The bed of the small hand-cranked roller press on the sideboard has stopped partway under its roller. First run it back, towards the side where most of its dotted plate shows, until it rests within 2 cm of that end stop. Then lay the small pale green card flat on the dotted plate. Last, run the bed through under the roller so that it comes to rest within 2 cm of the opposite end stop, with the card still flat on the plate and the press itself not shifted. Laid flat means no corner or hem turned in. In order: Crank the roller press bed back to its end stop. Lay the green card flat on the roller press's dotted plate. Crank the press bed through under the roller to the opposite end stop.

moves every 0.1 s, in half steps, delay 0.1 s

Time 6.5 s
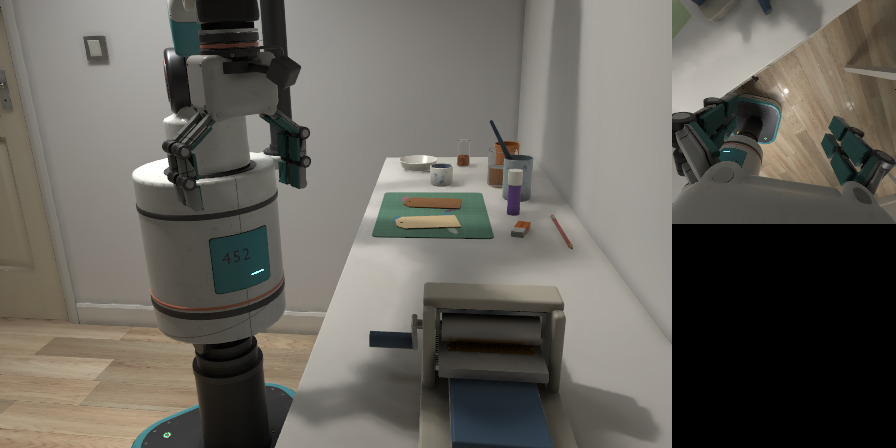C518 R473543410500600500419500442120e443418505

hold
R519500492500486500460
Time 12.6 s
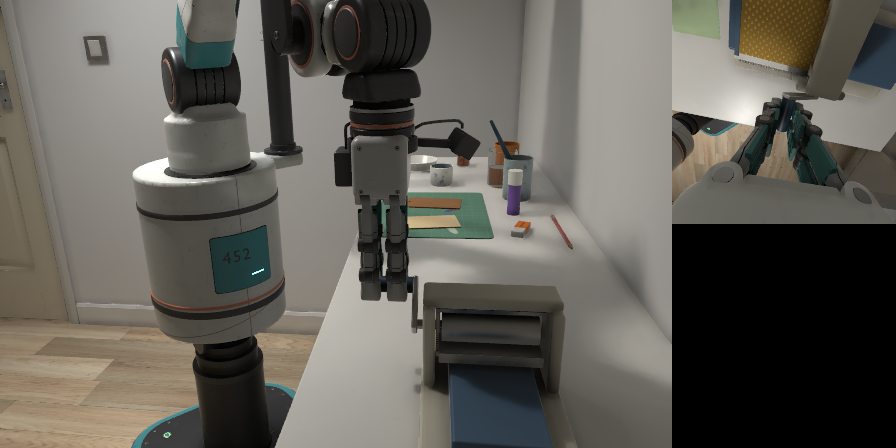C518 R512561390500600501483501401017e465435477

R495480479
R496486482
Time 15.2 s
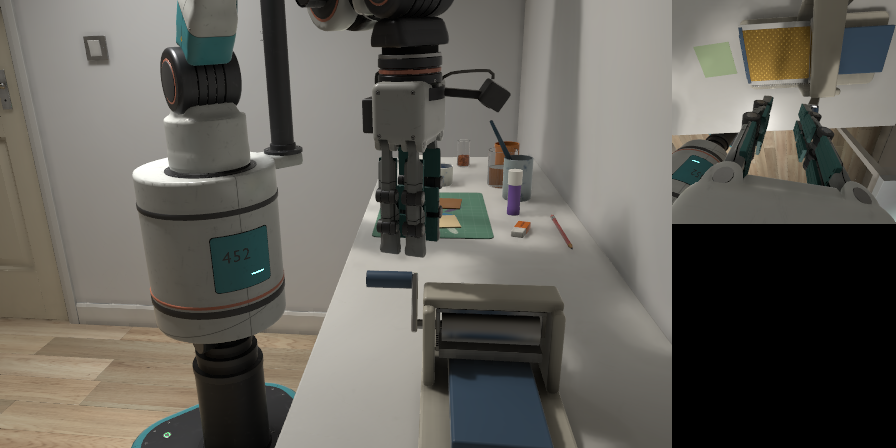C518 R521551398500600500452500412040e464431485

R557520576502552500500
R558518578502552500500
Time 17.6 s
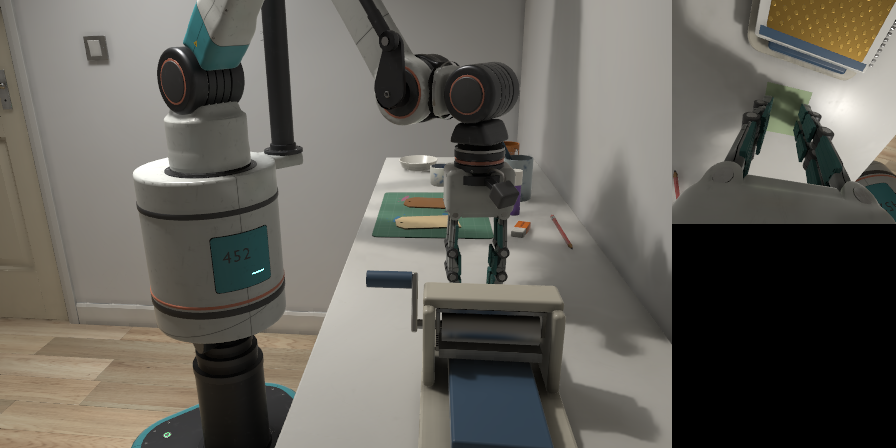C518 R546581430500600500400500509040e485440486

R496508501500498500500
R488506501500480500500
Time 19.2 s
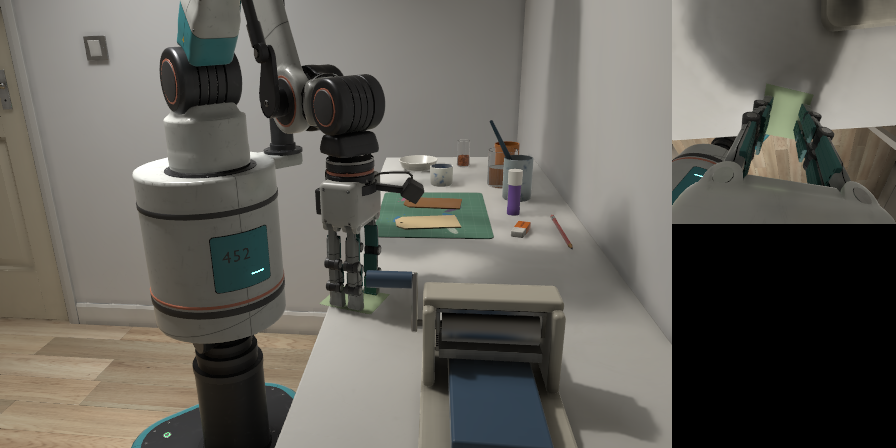C518 R503584432500600500458500409040e468432484

R474504502500454500500
R486496501500472500500
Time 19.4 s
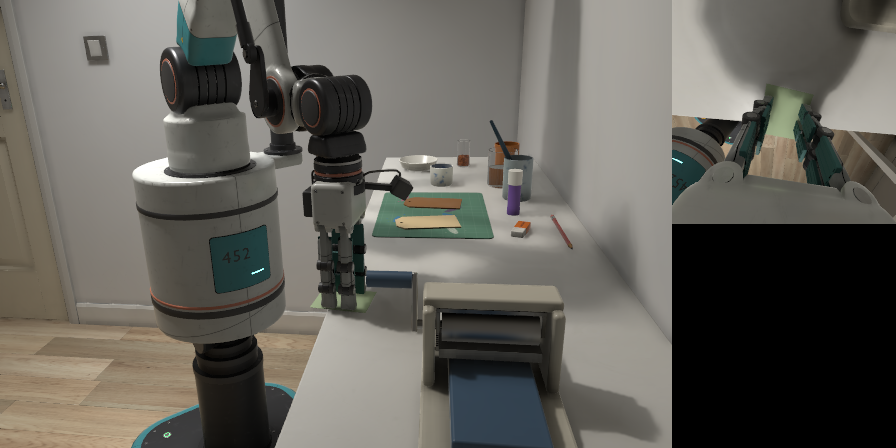C518 R500584432501600500475500403040e466431484

R492488502500490500500
R496488501
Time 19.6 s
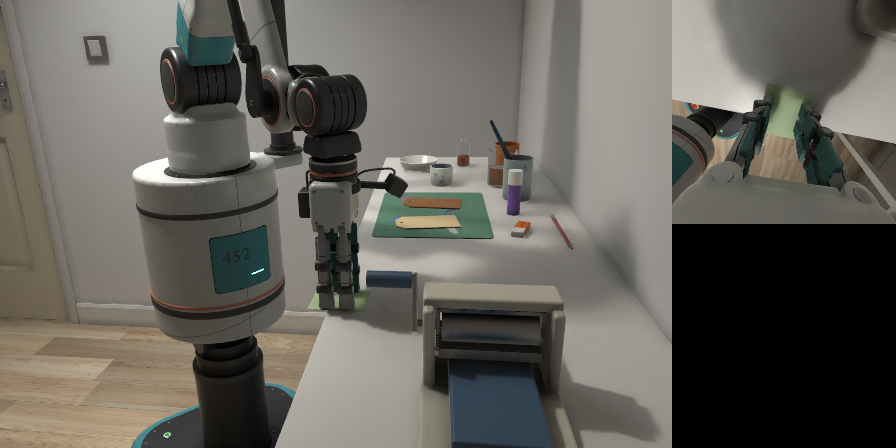C518 R499583432501600500483500401040e465431485

R498492502
hold
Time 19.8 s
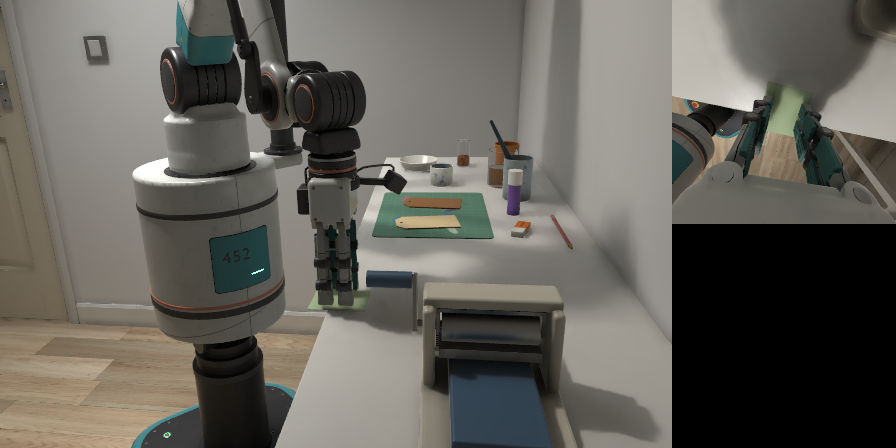C518 R499582432501600500483500401040e464430485

hold
R498498500
hold
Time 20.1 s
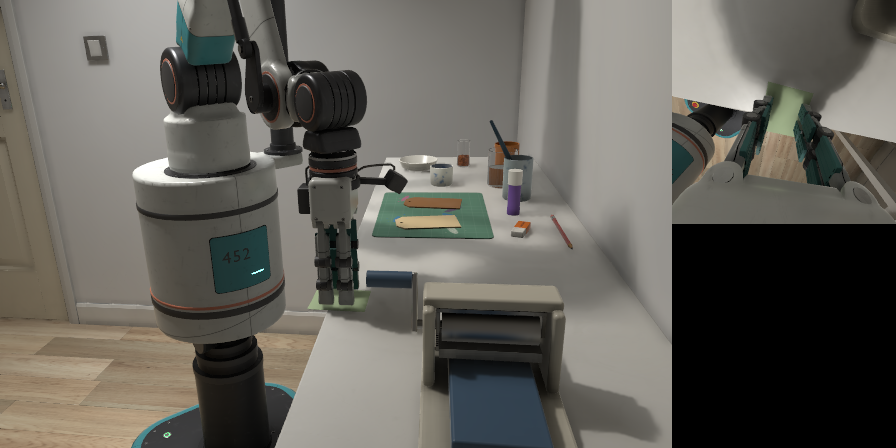C518 R499582432501600500483500401040e464430486

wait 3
R498498502500500500540
hold
R500498500
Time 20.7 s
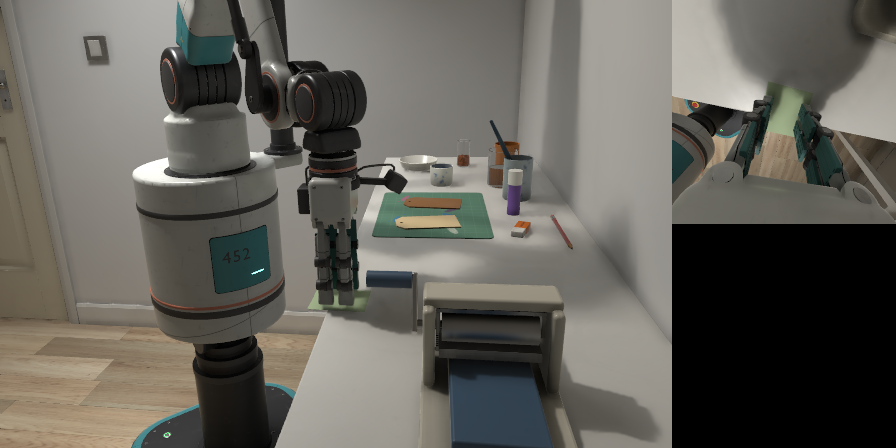C518 R499582432500600500483500401040e465430486

hold
R498498500
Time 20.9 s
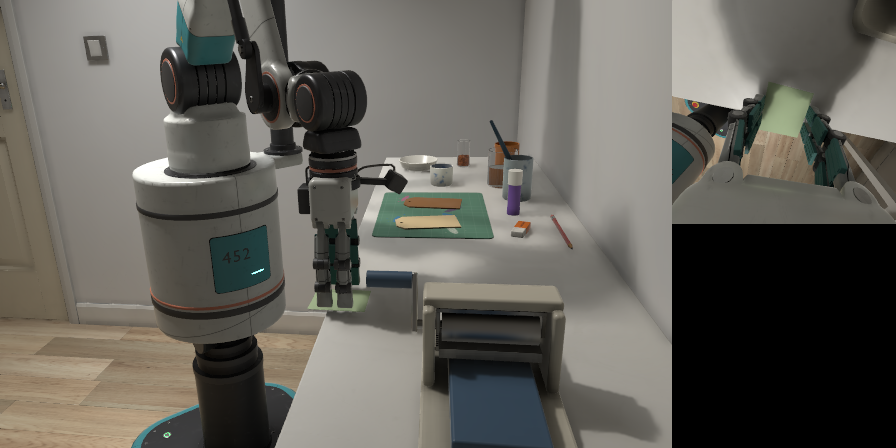C518 R499582432500600500483500401074e465430486

hold
R482500504500502500500
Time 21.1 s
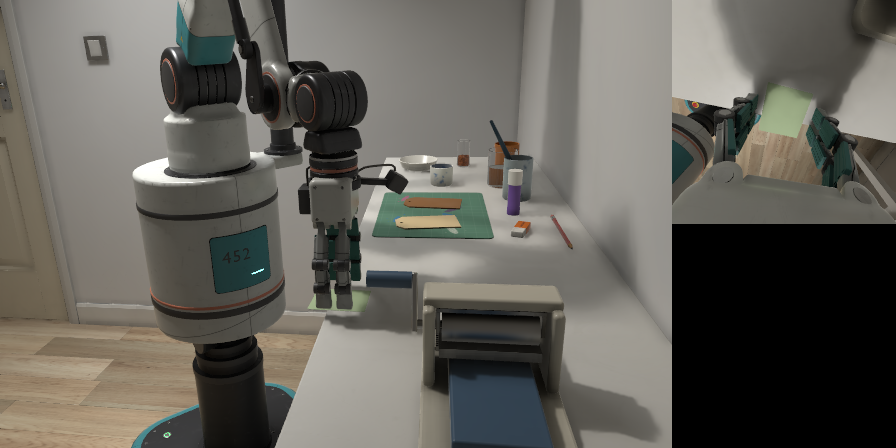C518 R499582432500600500483501401080e465430486

R457500509500504500500
R449502511500504500500
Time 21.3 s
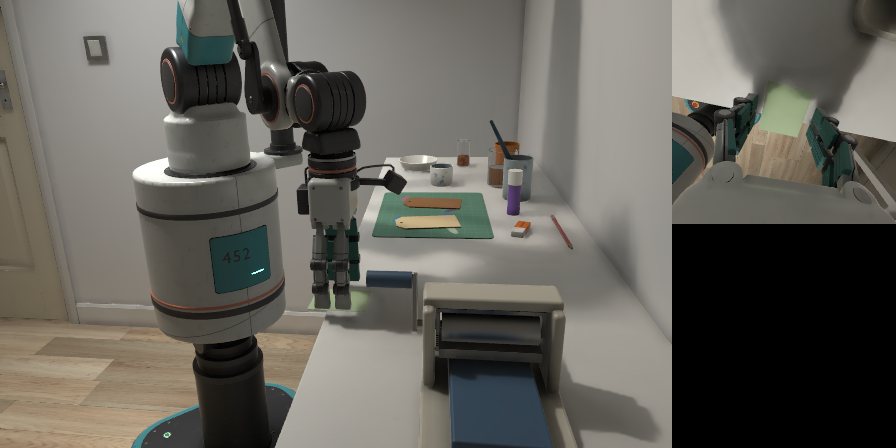C518 R497582432500600500483501402080e464430485

R459504509
R475508506
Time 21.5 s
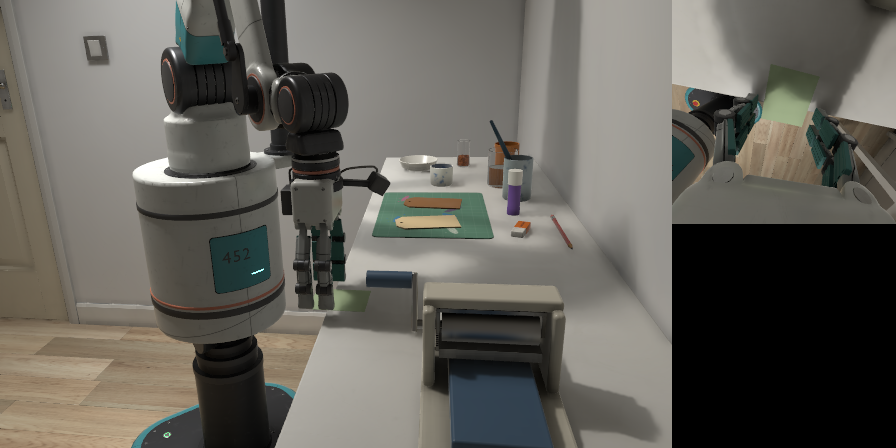C518 R492583434501600500481501402080e462429485

R488512503
R496512501
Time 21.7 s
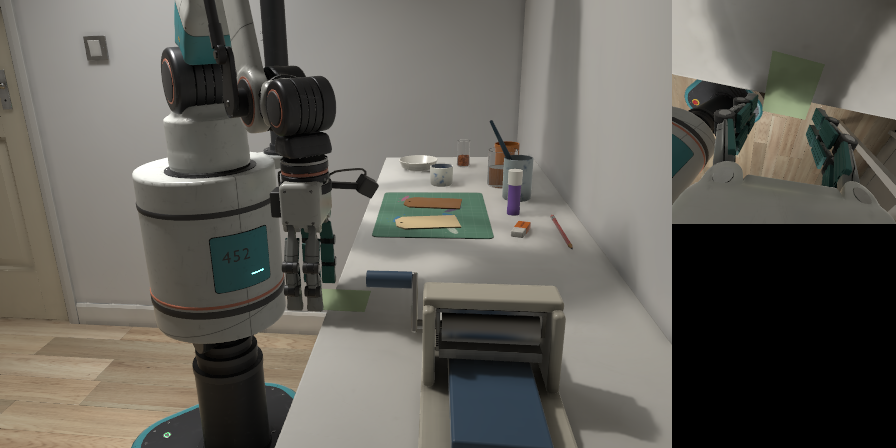C518 R489584434501600500481501402080e461430484

hold
R500498502
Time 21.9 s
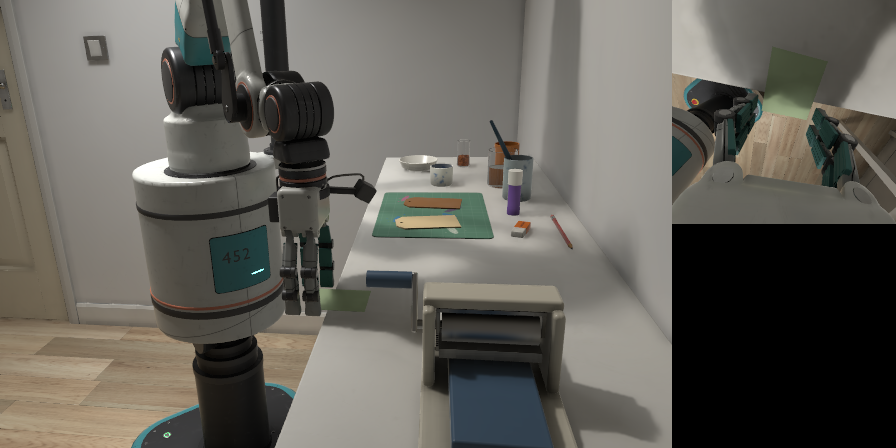C518 R489586434500600500481501402080e462431483

hold
hold
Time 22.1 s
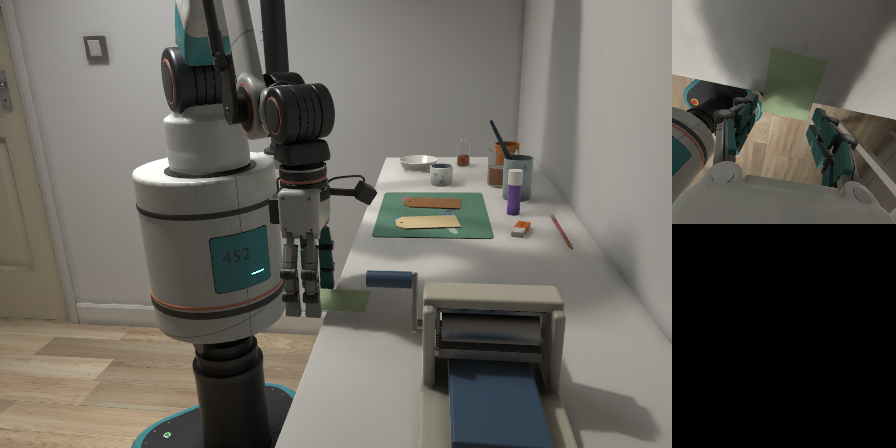C518 R489586434500600501481501402080e462431483

hold
R498498500500500500483
hold
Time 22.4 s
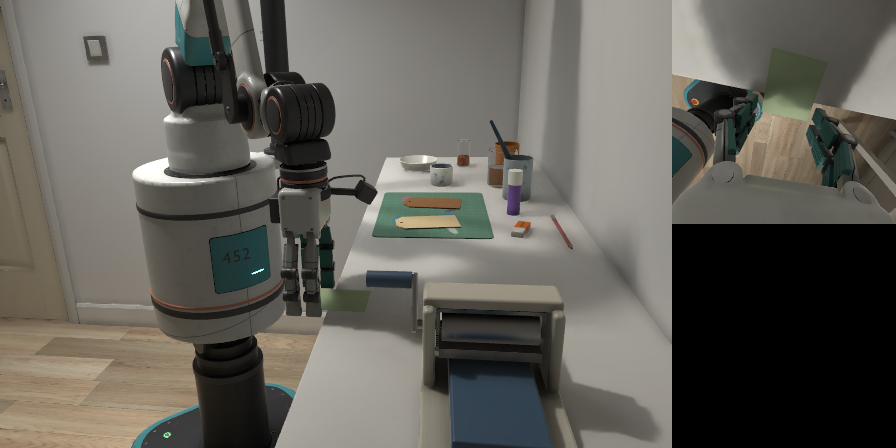C518 R489586434500600501481501402080e462431483

hold
hold
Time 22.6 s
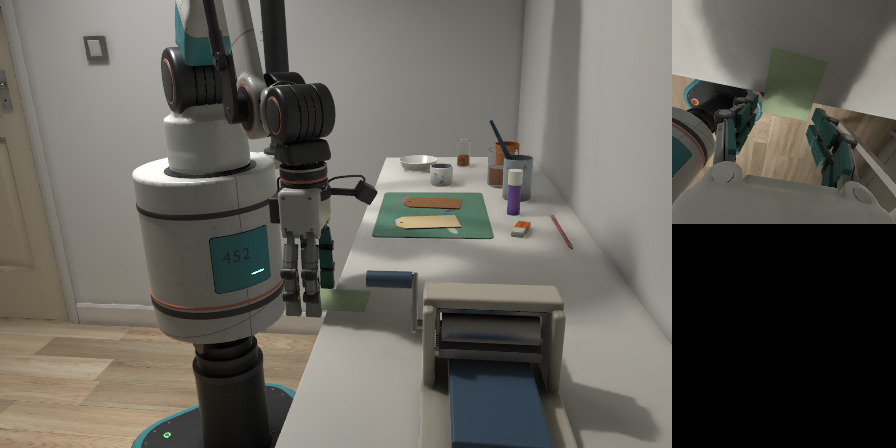C518 R489586434500600501481501402074e462431483

R498496502500500500497
R498482500
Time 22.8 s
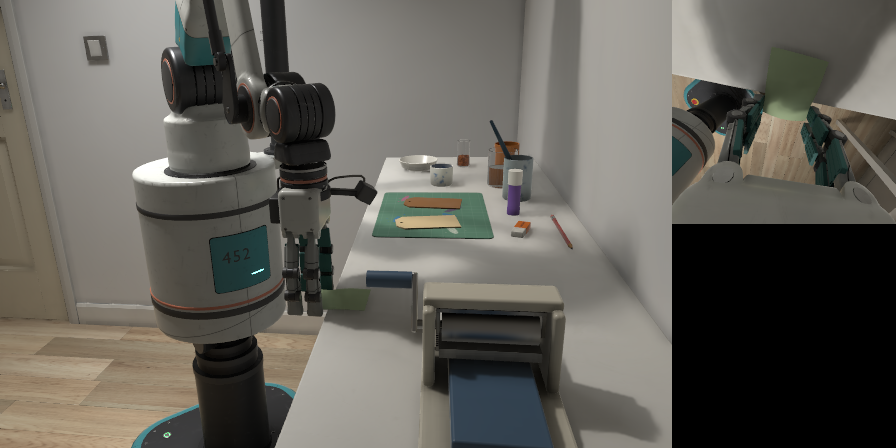C518 R489586434500600501481501402063e462431483

R502466500
R514450499
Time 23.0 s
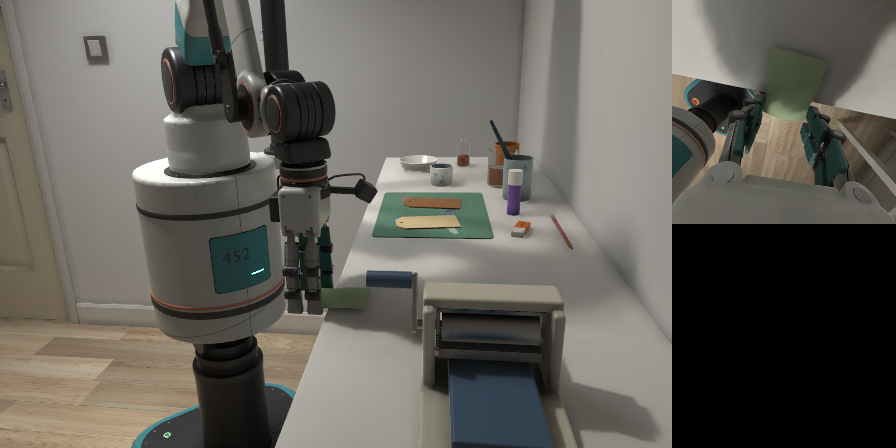C518 R489584434500600501481501402061e461430484

R524442499
R516462499
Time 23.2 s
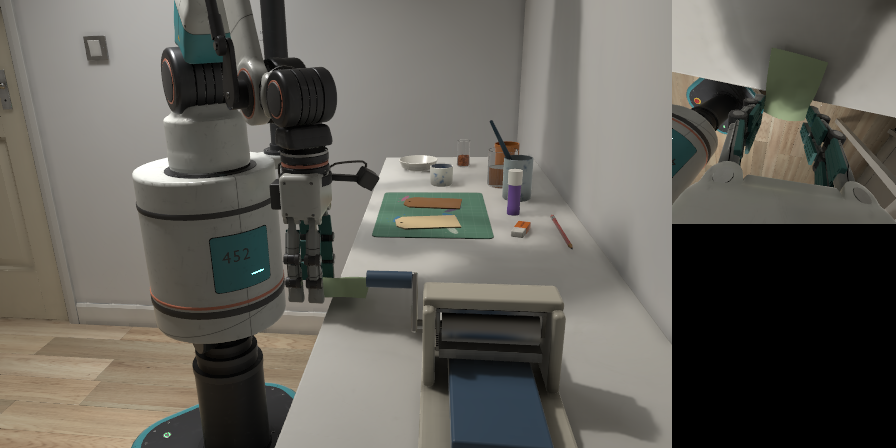C518 R489581434500600501481501402061e459427488

R504486499
hold
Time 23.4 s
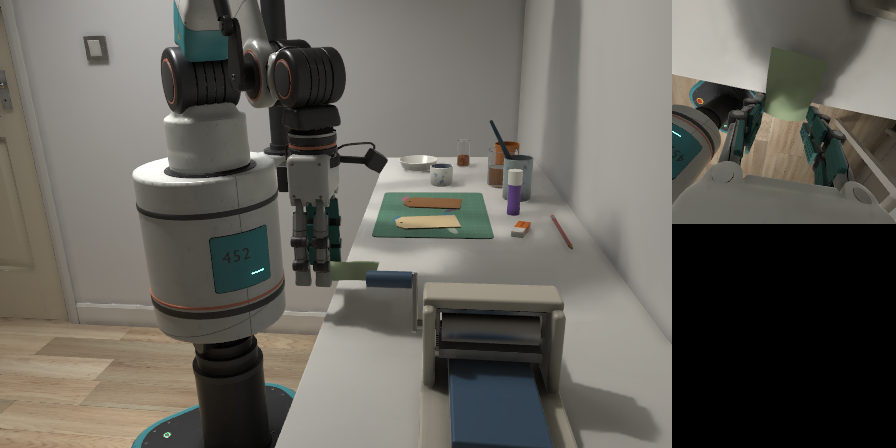C518 R492574434500600501481501402061e458425492

hold
R515484493500526500500
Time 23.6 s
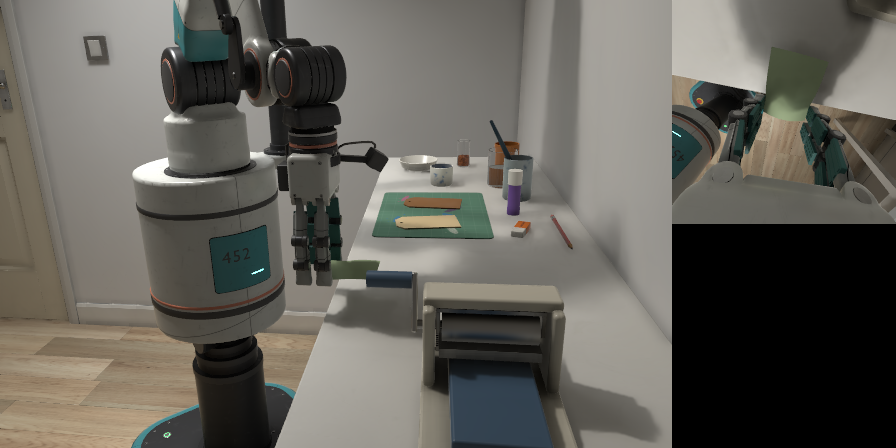C518 R492574433500600501481501402061e458425492

R531470483500552500500
R545460474502562502500
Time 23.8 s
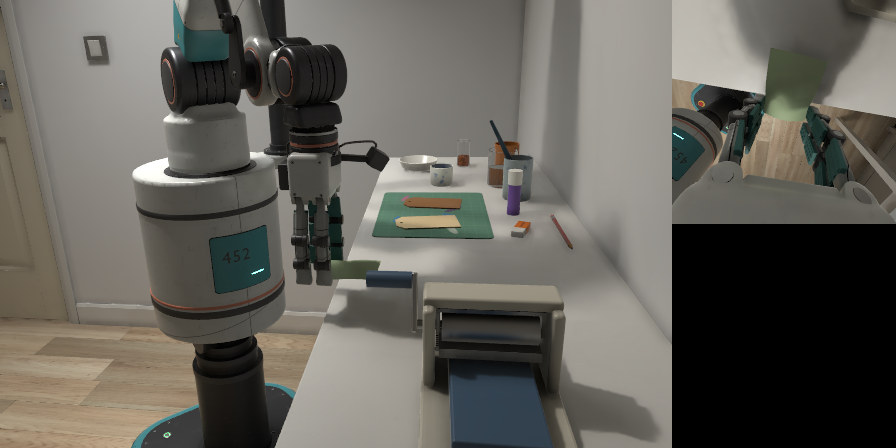C518 R494573433500600501473501404061e458425493

R556456467502562502500
R569458460500560500500
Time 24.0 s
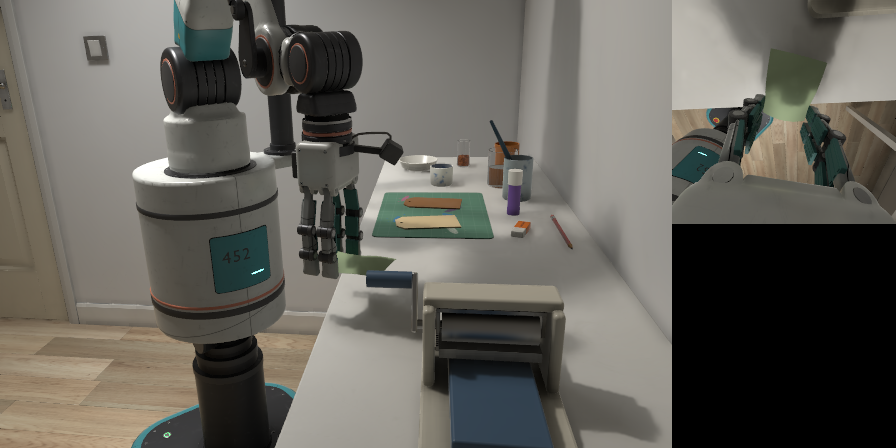C518 R499569430499600502451501413061e459424494

R578464454500560500500
R584476451502560500500
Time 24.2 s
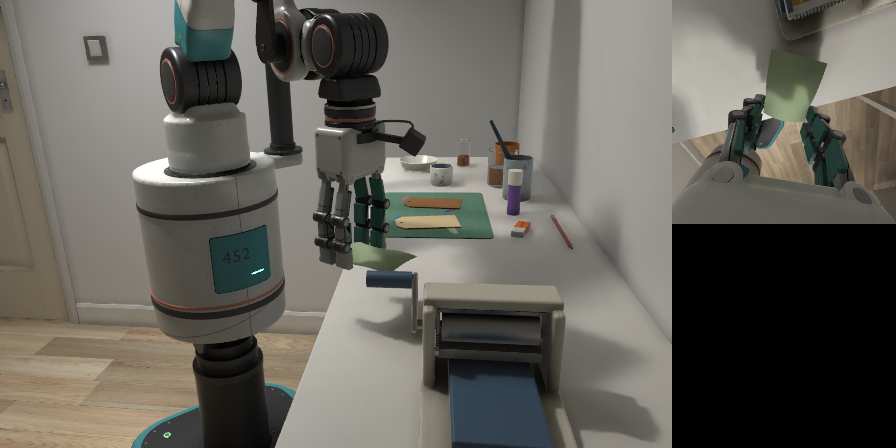C518 R506564425499600502432501427061e460425494

R584488451502562500500
R584494451500562500500
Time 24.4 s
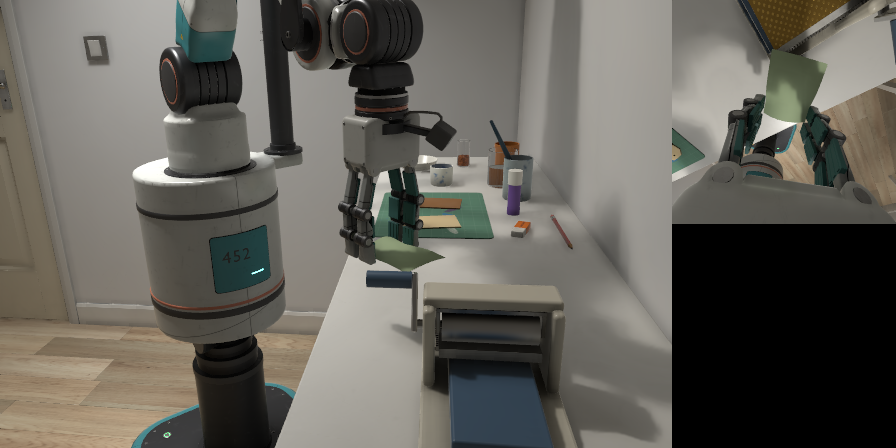C518 R516562420499600503417501444061e464427492

R584498451500560500500
R576506455500560500500
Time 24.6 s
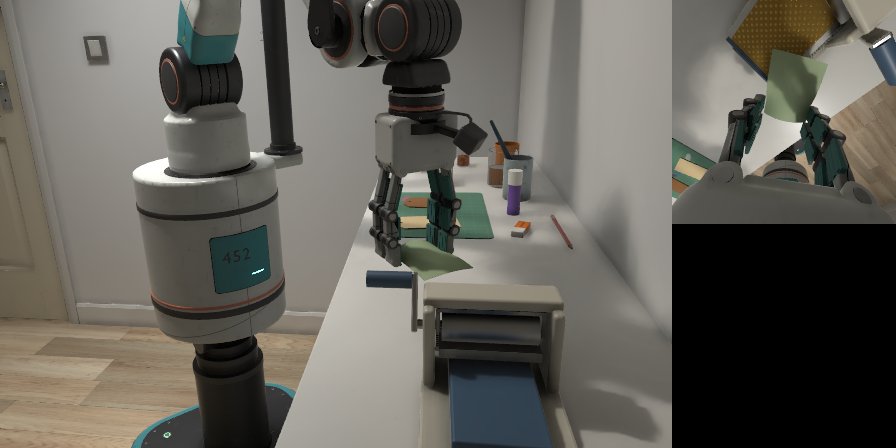C518 R525561414499600504406501466061e469431488

R565514459502558500500
R545526472502546498500
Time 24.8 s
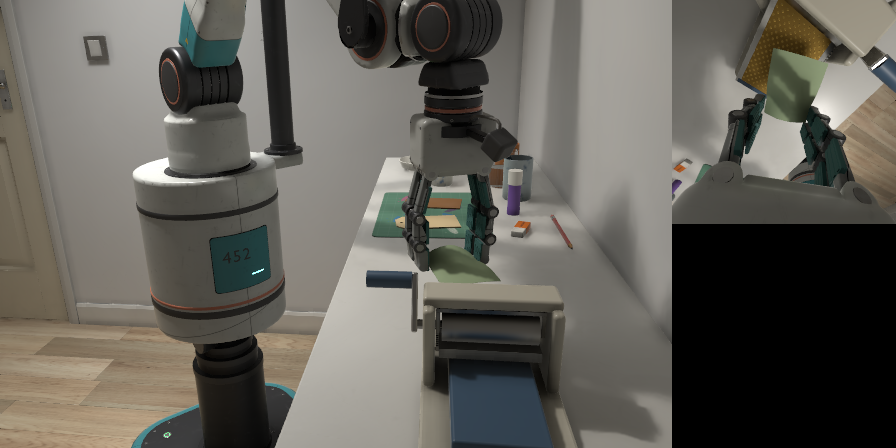C518 R534562409499600505401500488061e474435484

R523536485500530498500
R507530496498514498500
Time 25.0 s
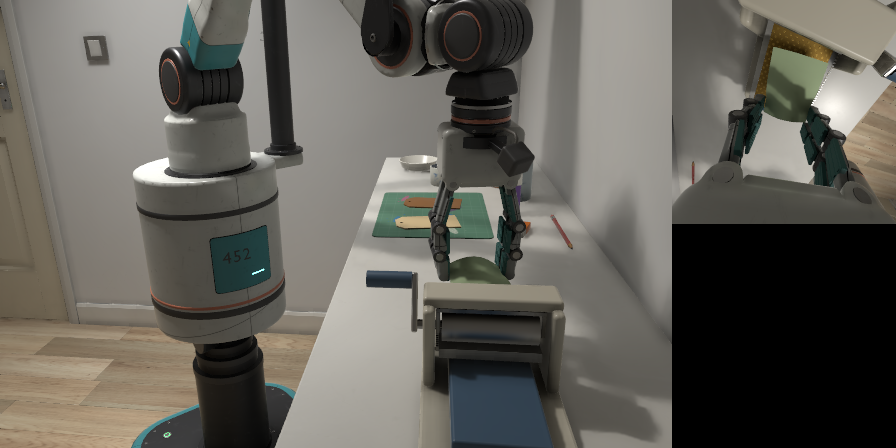C518 R540565405500600506400500507061e477439480

R500518500
R498506500500500500500
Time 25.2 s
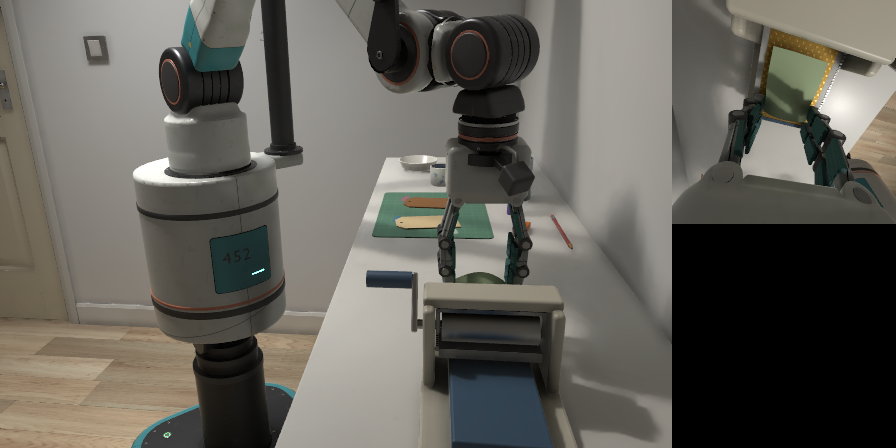C518 R541569405501600505401500513061e479442478

hold
hold
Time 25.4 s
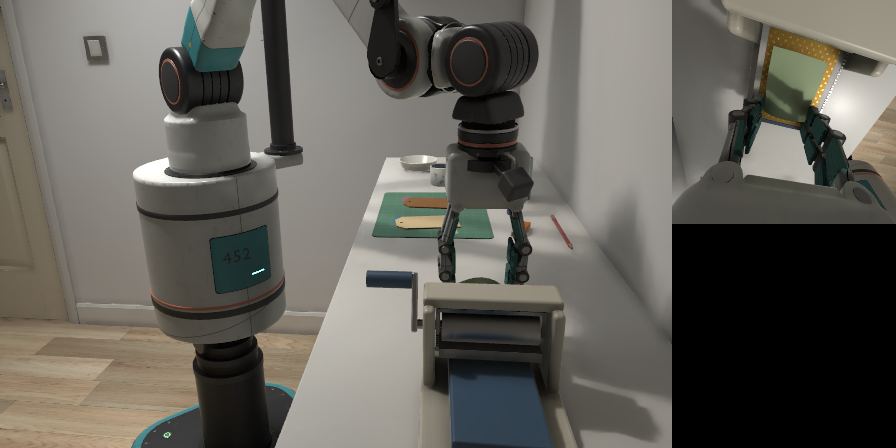C518 R541570405501600505401500513061e479442478

hold
R498498500500500500513
R498496500
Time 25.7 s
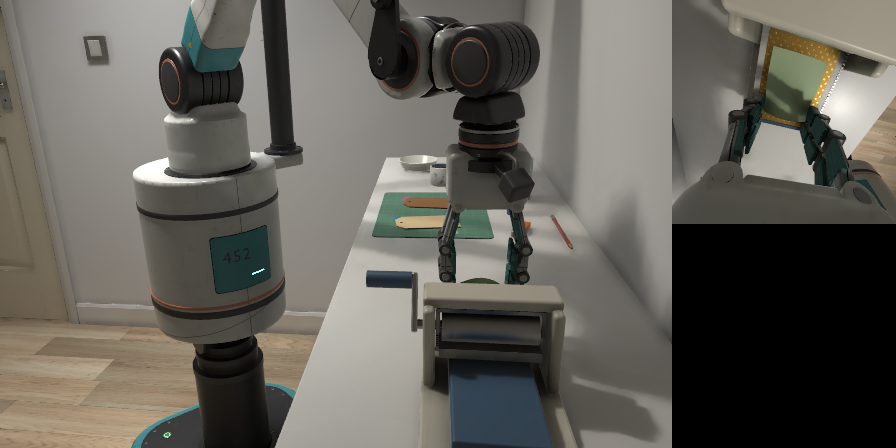C518 R541570405501600505401500513061e480442478

hold
hold
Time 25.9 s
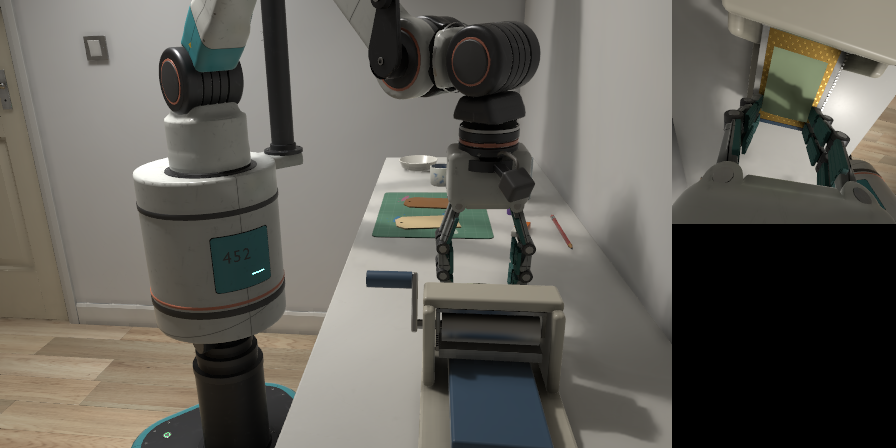C518 R542570405501600505401500513073e480442478

hold
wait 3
R498486500
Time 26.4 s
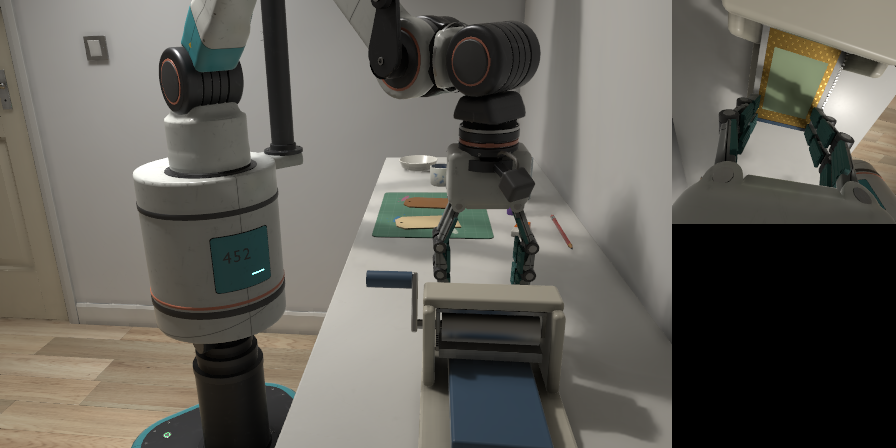C518 R542570405501600505401500513074e480442478

R498472500500498498500
R494454501500480498500
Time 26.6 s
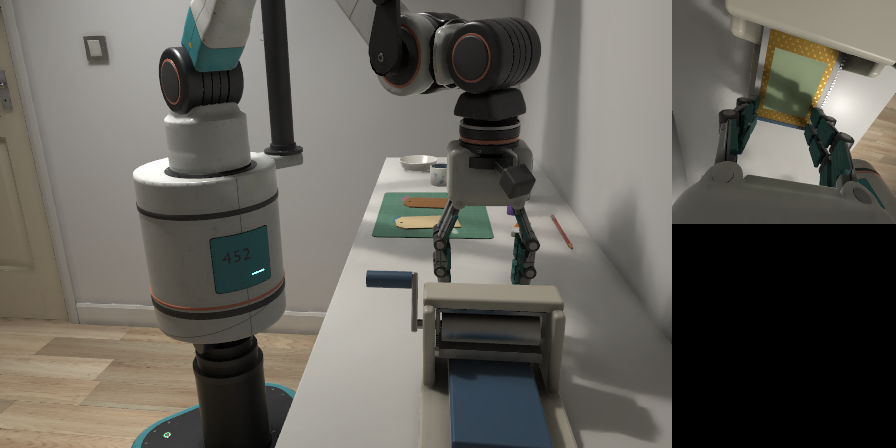C518 R542569405501600505401500513074e479442478

R487438499498452498500
R472434494498434498500
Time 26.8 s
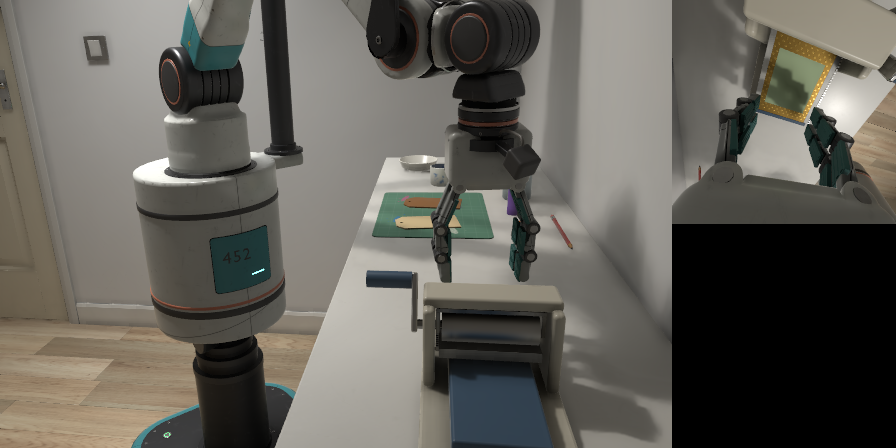C518 R541563405501600505400501502074e478440480

R453434490498428498500
R437442481498426498500
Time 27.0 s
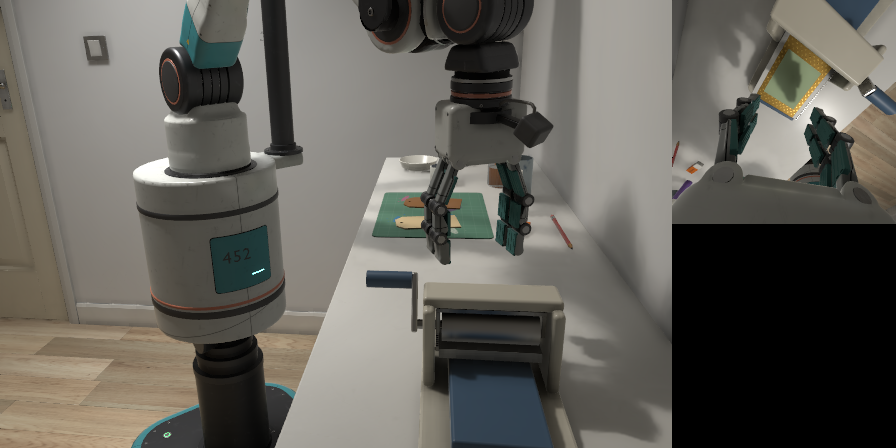C518 R538555404500600504403501475074e475436483

R429452473498426498500
R428466462498428498500
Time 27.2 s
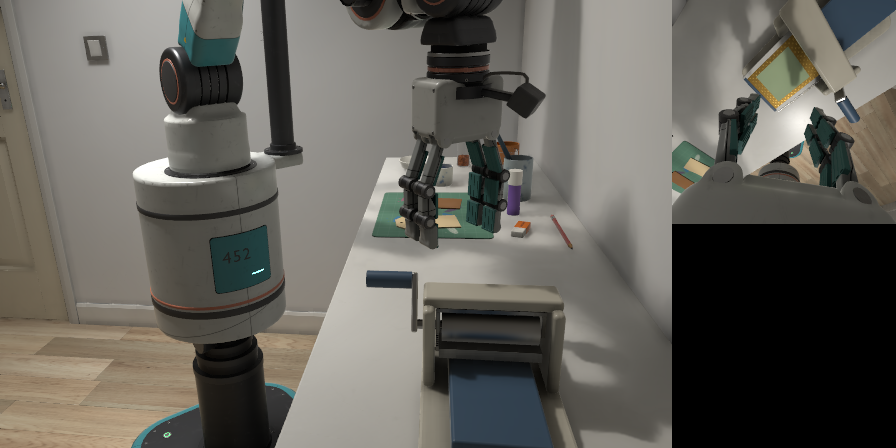C518 R530549401500600503414502449074e470433485

R430478452498428498500
R433494445498428500500
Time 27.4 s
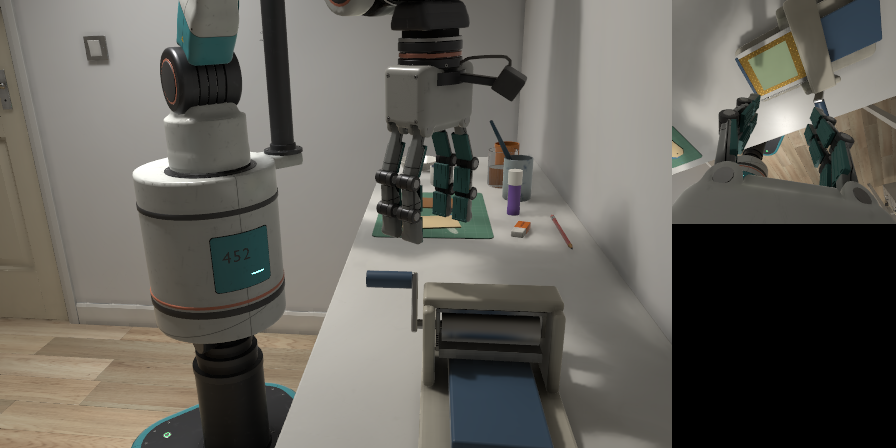C518 R523546397500600502432502427074e466431486

R441512443496428501500
R456530456496436499500
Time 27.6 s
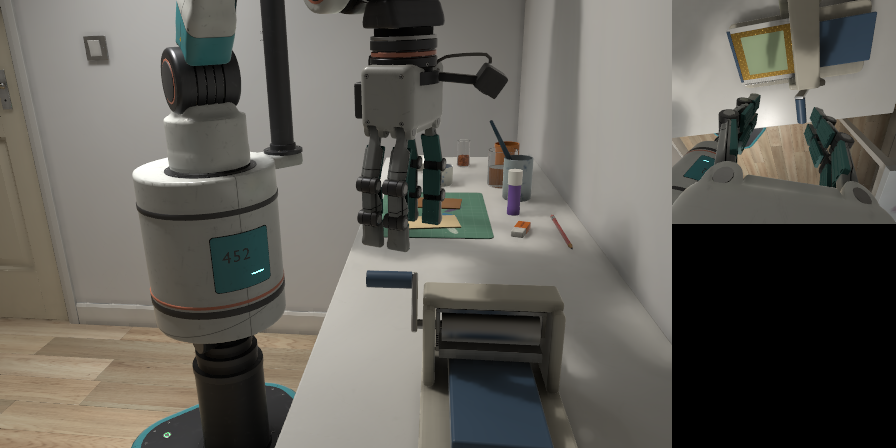C518 R515547390500600502455501411074e463431483

R477542478498454498500
R491542496500474500500
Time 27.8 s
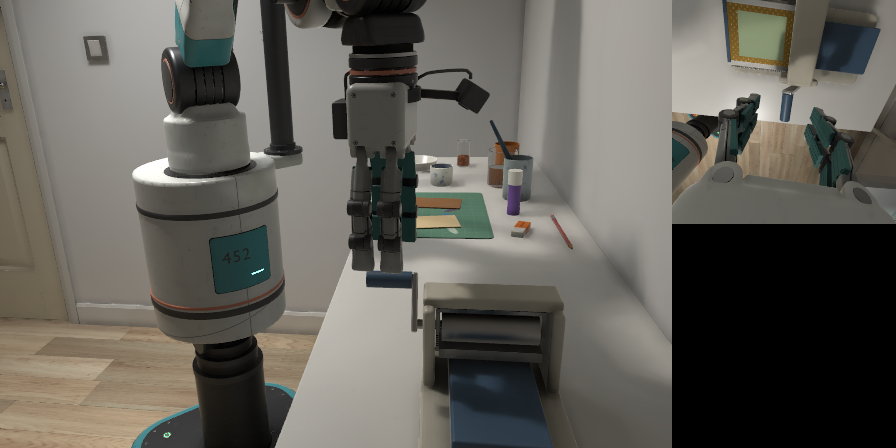C518 R512549386500600501472501404074e462433480

R498532500
R498518502
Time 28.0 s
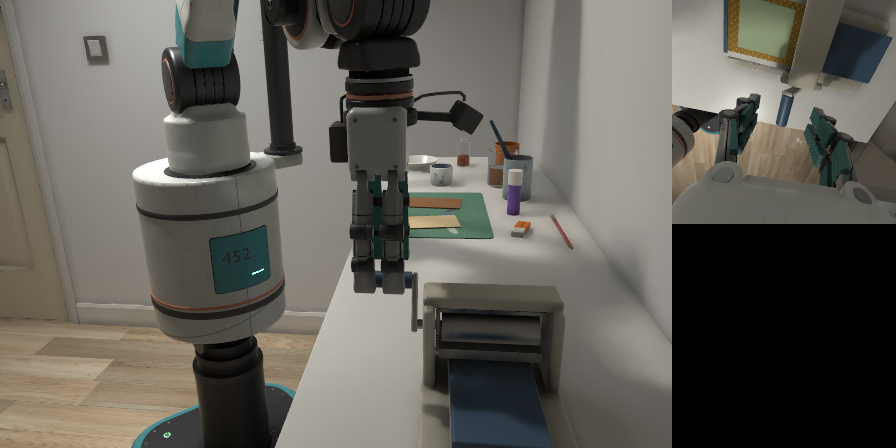C518 R511556386500600501483501401074e463435478

R498506502498500500500
hold
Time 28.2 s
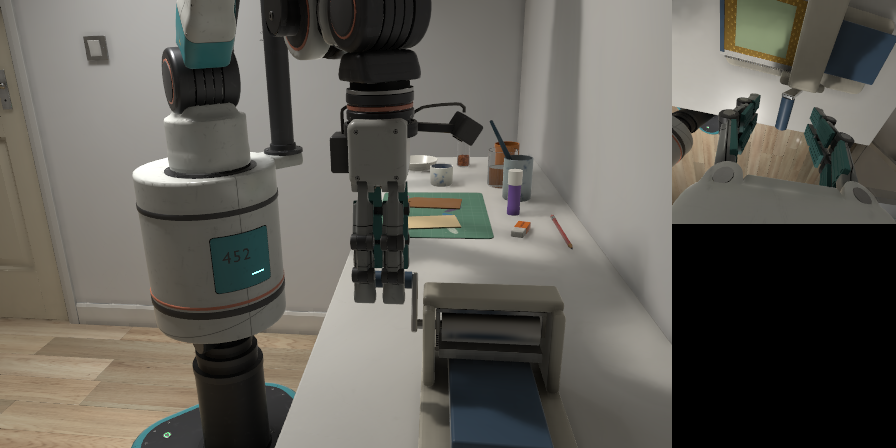C518 R511557386500600501483501401074e464436476

hold
hold
hold
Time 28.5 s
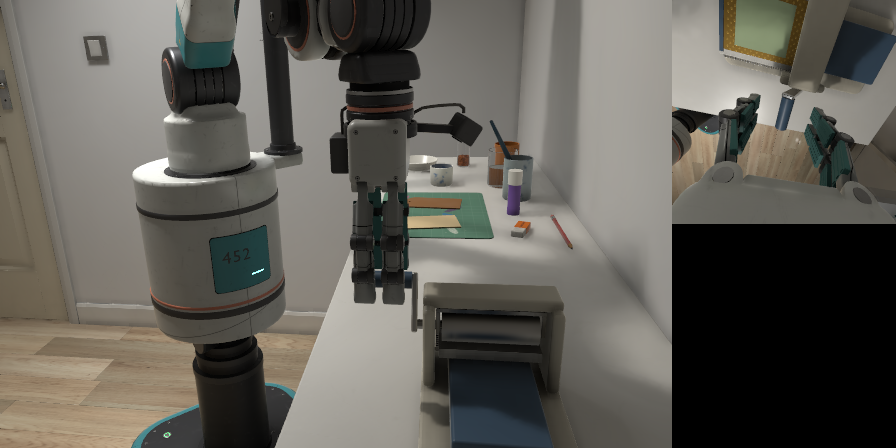C518 R511557385500600500483500401074e464435477

hold
R500496502
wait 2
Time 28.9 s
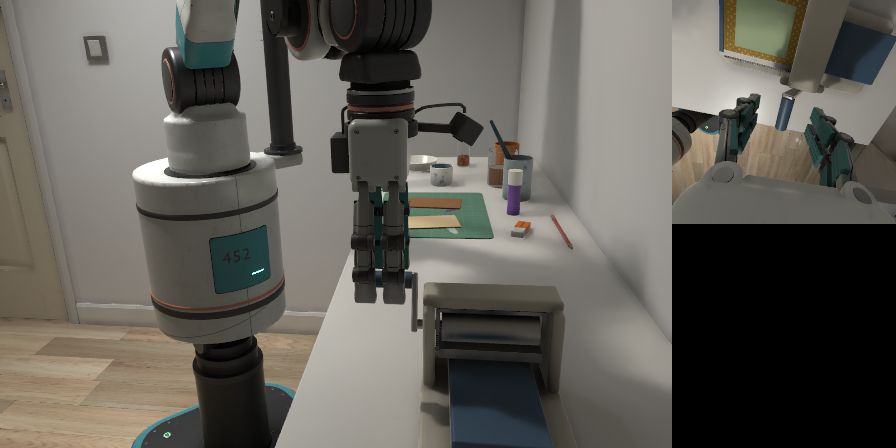C518 R511557386500600500483500401074e464436477

hold
R498498502500500500460
R498498502500500500460
R498498502500500500460
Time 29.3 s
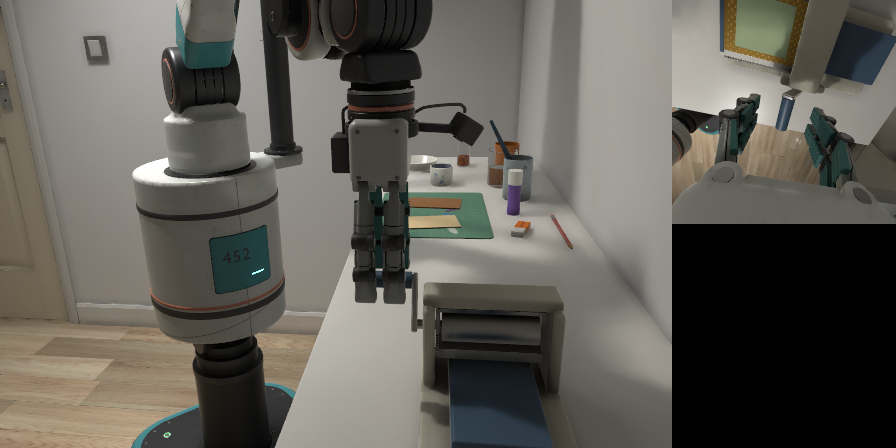C518 R511557386500600500483500401074e464435477

hold
R498496500500500500460
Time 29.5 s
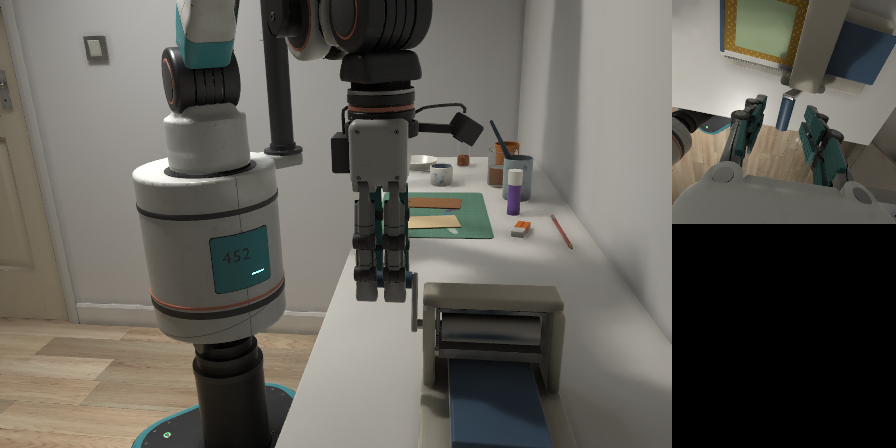C518 R511557386500600500483500401045e464436477

R498496500500500500477
hold
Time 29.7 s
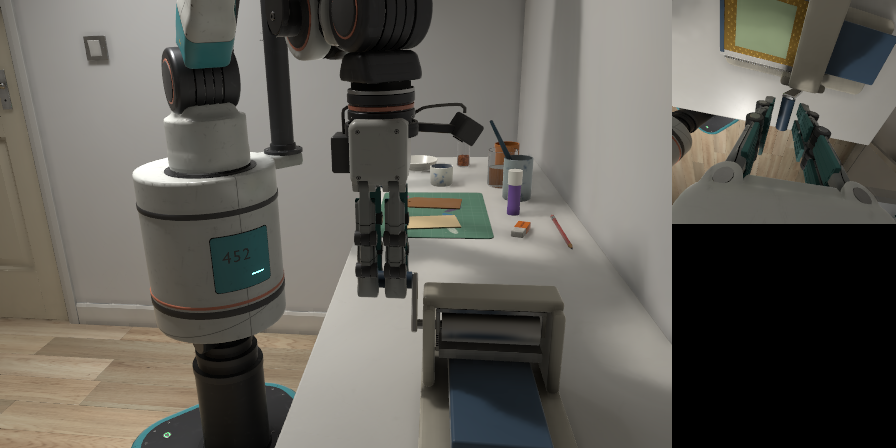C518 R511557386500600500483500401034e464436477

hold
hold
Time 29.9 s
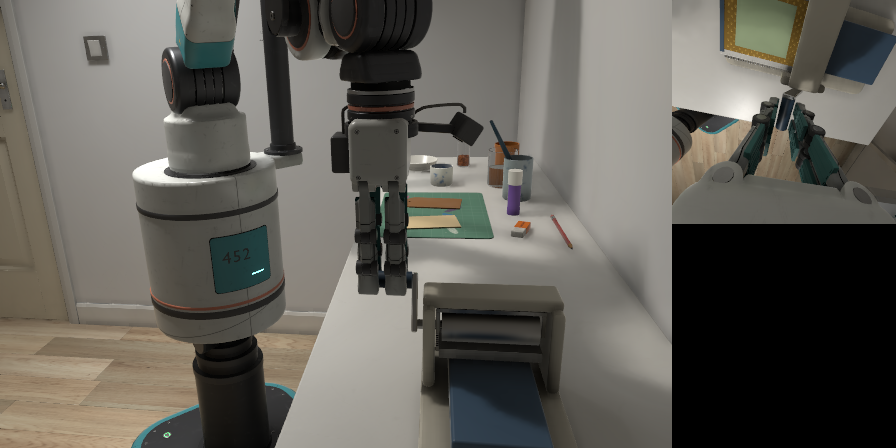C518 R511557386500600500483500401017e464436477

hold
R502500508
R502508518500500500493
